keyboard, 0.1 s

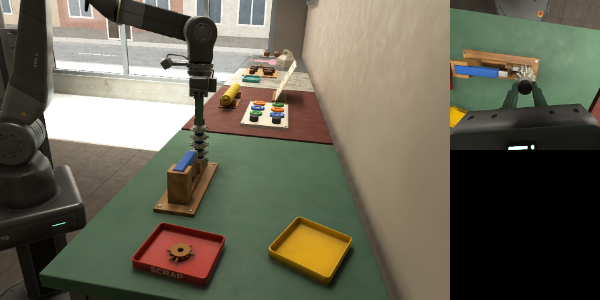R -60 264 850, 0 100 0, -3 0 100, 28. Base. Camera 1277, 2 38 92, 100 -4 0

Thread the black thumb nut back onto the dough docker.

> f1 e2 x8
